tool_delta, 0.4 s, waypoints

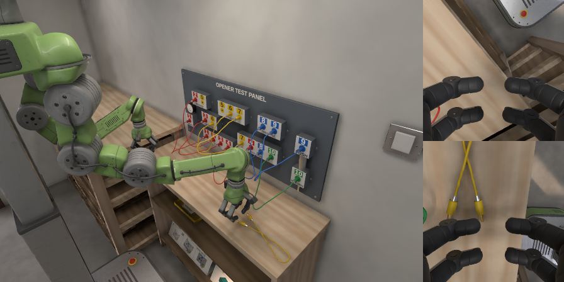R 51 738 689, -1 100 0, -71 -1 -70, 24, tips 19 -20 131, 18 20 130, -18 20 130, -18 -20 131. L -365 684 1073, 1 100 4, -100 1 -3, 20, tips 19 18 131, 18 -18 131, -18 -18 131, -18 18 130. Base. Camera 805, -3 51 86, 100 6 0

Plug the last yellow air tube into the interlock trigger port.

R554473515500501485501t500500500i500500500m500500500r500499500 L478566541498504461499t500500500i500500500m500500500r500500500 B500500500
